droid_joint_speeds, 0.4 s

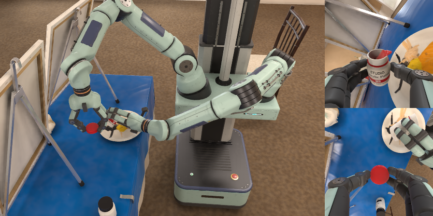R joints 78 23 59 93 -65 85 -140, 464 -584 195, 0 0 -100, -27 96 1, 40, tips 0 -32 176, 15 31 178, -15 31 178. L joints -31 87 31 77 60 38 -125, 299 -540 95, -42 -89 -19, -35 35 -87, 52, tips 0 38 176, 15 -36 178, -15 -37 178. Torso joints 418. Camera 1223 -240 969, -75 -6 -65, -7 100 0

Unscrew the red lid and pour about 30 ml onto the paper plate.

[0.00, 0.00, 0.00, 0.00, 0.00, 0.00, 0.00, 0.83, 0.000, 0.000, 0.000, 0.000, 0.000, 0.000, 0.000, 0.000, 0.000, 0.11, 0.08, 0.16, 0.03, 0.00, -0.07, -0.42, 0.75, 0.000, 0.000, 0.000, 0.000, 0.000, 0.000, 0.000, 0.000, 0.000, 0.000]
